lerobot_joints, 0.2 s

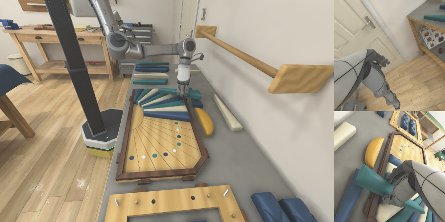R joints -6 43 14 86 23 -102 117, 331 -725 905, 16 16 -97, -68 -70 -23, 33, tips 15 26 134, 25 75 135, 6 74 135, -11 73 131. L joints 30 88 -79 118 9 -18 70, 481 398 974, 0 0 -100, -91 42 0, 104, tips 9 10 133, 25 -112 135, 6 -113 135, -11 -113 131. Torso joints 911. Base. Camera -171 -1232 1296, 48 63 -61, 82 -58 5
{"right_j1.pos": -6.5, "right_j2.pos": 43.3, "right_j3.pos": 14.0, "right_j4.pos": 86.2, "right_j5.pos": 22.5, "right_j6.pos": -102.0, "right_j7.pos": 117.2, "right_grip.pos": 31, "right_thumb_x.pos": 14.5, "right_thumb_y.pos": 26.0, "right_thumb_z.pos": 134.1, "right_index_x.pos": 24.6, "right_index_y.pos": 75.1, "right_index_z.pos": 135.1, "right_middle_x.pos": 6.4, "right_middle_y.pos": 74.4, "right_middle_z.pos": 135.2, "right_ring_x.pos": -11.4, "right_ring_y.pos": 73.2, "right_ring_z.pos": 131.2, "left_j1.pos": 29.6, "left_j2.pos": 88.1, "left_j3.pos": -79.0, "left_j4.pos": 118.0, "left_j5.pos": 8.9, "left_j6.pos": -18.3, "left_j7.pos": 69.6, "left_grip.pos": 100, "left_thumb_x.pos": 8.8, "left_thumb_y.pos": 9.9, "left_thumb_z.pos": 133.1, "left_index_x.pos": 24.9, "left_index_y.pos": -112.4, "left_index_z.pos": 134.9, "left_middle_x.pos": 6.5, "left_middle_y.pos": -112.6, "left_middle_z.pos": 135.3, "left_ring_x.pos": -11.4, "left_ring_y.pos": -113.2, "left_ring_z.pos": 131.3, "t1.pos": 910.9, "forward.pos": 0.0, "left.pos": 0.0, "turn_left.pos": 0.0}

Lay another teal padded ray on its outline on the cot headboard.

{"right_j1.pos": -12.7, "right_j2.pos": 44.8, "right_j3.pos": 21.2, "right_j4.pos": 84.7, "right_j5.pos": 27.3, "right_j6.pos": -98.0, "right_j7.pos": 113.6, "right_grip.pos": 17, "right_thumb_x.pos": 14.5, "right_thumb_y.pos": 44.0, "right_thumb_z.pos": 129.1, "right_index_x.pos": 23.8, "right_index_y.pos": 65.8, "right_index_z.pos": 133.0, "right_middle_x.pos": 6.4, "right_middle_y.pos": 69.3, "right_middle_z.pos": 133.8, "right_ring_x.pos": -11.3, "right_ring_y.pos": 70.8, "right_ring_z.pos": 130.5, "left_j1.pos": 29.8, "left_j2.pos": 88.2, "left_j3.pos": -79.1, "left_j4.pos": 118.0, "left_j5.pos": 9.1, "left_j6.pos": -18.3, "left_j7.pos": 69.5, "left_grip.pos": 100, "left_thumb_x.pos": 8.8, "left_thumb_y.pos": 9.9, "left_thumb_z.pos": 133.1, "left_index_x.pos": 24.9, "left_index_y.pos": -112.4, "left_index_z.pos": 134.9, "left_middle_x.pos": 6.5, "left_middle_y.pos": -112.6, "left_middle_z.pos": 135.3, "left_ring_x.pos": -11.4, "left_ring_y.pos": -113.2, "left_ring_z.pos": 131.3, "t1.pos": 910.0, "forward.pos": 0.0, "left.pos": 0.0, "turn_left.pos": 0.0}
